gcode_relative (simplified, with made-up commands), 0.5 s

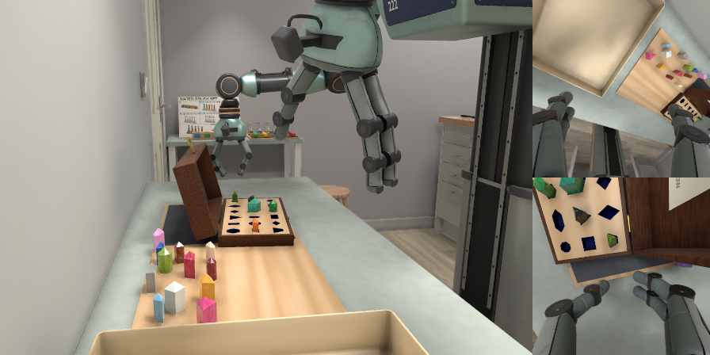R 395 -477 106, -2 7 -100, 98 -21 -3, 32, tips 0 -25 145, 12 24 147, -12 24 147. L 363 281 279, 0 -26 -97, 50 -84 22, 126, tips 0 75 145, 12 -74 147, -12 -74 147. Base. Camera 507 722 348, -17 -96 -21, -98 17 0

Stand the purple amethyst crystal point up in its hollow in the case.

T1 G91 G1 X38.1 Y-22.5 Z-2.0 A1.4 B-2.1 C20.6 S31.9
